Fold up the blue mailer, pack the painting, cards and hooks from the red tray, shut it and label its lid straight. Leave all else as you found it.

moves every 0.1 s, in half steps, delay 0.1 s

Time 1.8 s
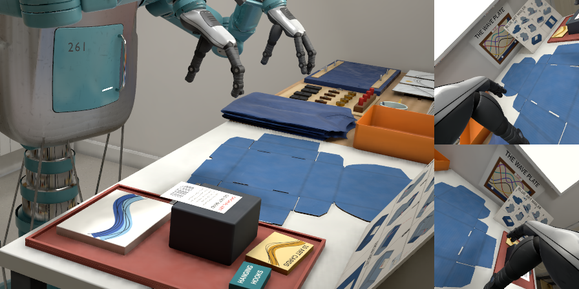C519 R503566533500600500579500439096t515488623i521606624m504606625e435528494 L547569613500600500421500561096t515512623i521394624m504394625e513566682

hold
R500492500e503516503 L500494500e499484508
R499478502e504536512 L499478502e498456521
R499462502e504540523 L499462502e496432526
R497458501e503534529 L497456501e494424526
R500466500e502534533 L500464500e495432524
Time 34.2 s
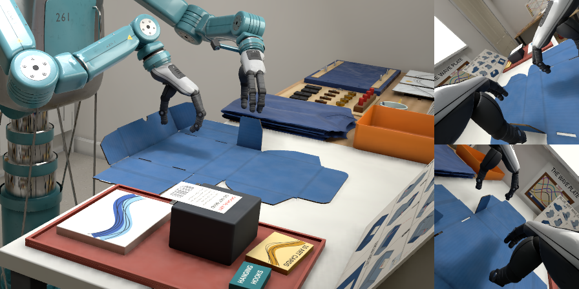C519 R487602582501600500593499464060t515509625i521585626m504583625e412574541 L527594603504598483476518596084t515503624i521403625m504403625e488561697

R471484348496444479500t500510500i500489500m500495500e364436378 L393508491518436509500
R474484358497440475500t500508500i500494500m500495500e366424400 L383508489515430510500
R482486378500442474500t500503500i500496500e393422428 L389512487513428510500
R499494411504450474500i500498500m500499500e433436458 L415520481508438507500
R514504439509458473500t500504499i500495499m500498499e472458478 L441532474505450504500
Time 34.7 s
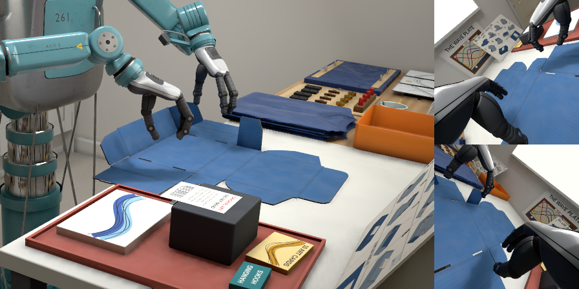C519 R482598547519598502598481511034t515522625i521571626m504571625e382558514 L502595600501600498428502569090t515506624i521401625m504401625e483570688

R524512456510466476500t500502500i500500499m500499500e497482490 L460552475504466502500
R527518461507472477500t500501500i500501500e513510505 L465568479502478501500
R529522466506474479500e521540522 L470572483500484500500
R533528466509472478500 L477566488500488500500
R535538467512468475500 L487558495
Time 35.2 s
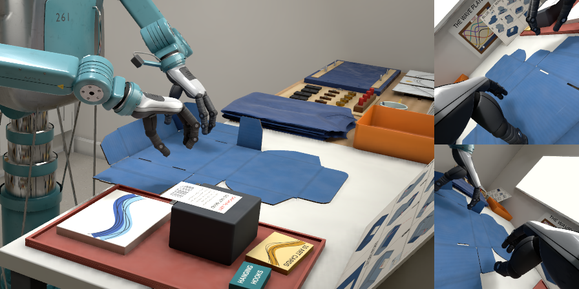C519 R488601535537591517584459537031t515524624i521570625m504570625e381556513 L490609595500600500410500544090t515506624i521401625m504401625e474578677

R530538473510472476500 L498542499
R521536485507482483500 L500530500
R512530492502490490500 L499516502498500495500
R507526499502494494500 L495508502494500489500
R506524502501496498500 L494504504490500481500
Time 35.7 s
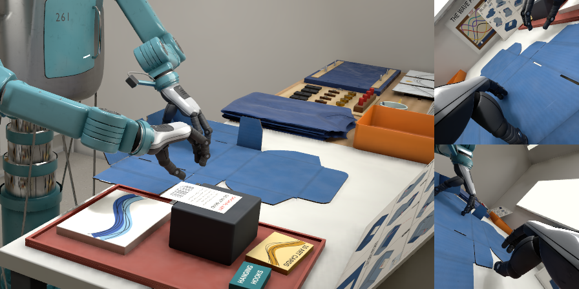C519 R495609530546582533567443548031t515524624i521570625m504570625e395568524 L489618594502600499409502541090t515506624i521401625m504401625e470581677

R507522505501496498500 L492504503488500476500
R506518507 L494504504490500477500
R507514509 L494504504492500482500
R509510515501500498500 L497504503494500489500
R513506522503500497500 Lm500499500
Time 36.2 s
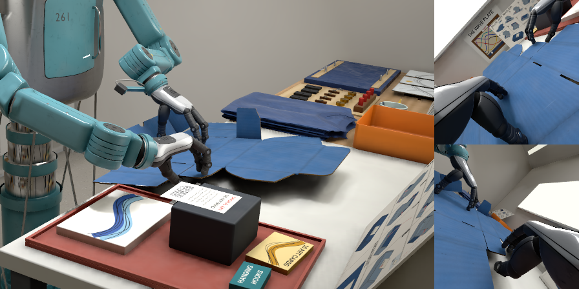C519 R497614531547581536564441549031t515524624i521570625m504570625e400570527 L488618594520598491411521540090t515506624i521401625m504401625e467584681

R517504528503500497500m500501500 Lt501500500
R518502531502500496500
R514502525 L500504500502500501500
R508500516501500498500 L502504501503500503500m500501500
L506504500507500514500
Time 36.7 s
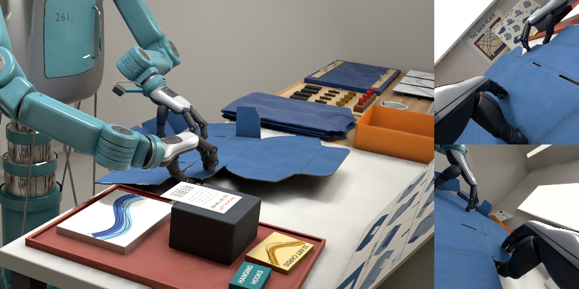C519 R500615537549579537562438548033t515522624i521570625m504571625e401572531 L488618594521597490411523540091t514506624i521401625m504400625e467584682

L510504497513500522500e516488483
R500496504 L508504497513500527500t501499501e517486479
R500492506503500499500 L507506499511500526500t501498501
R501484509t502502500 L504512500508500518500
R502476512 L502518501507500509500m500500501
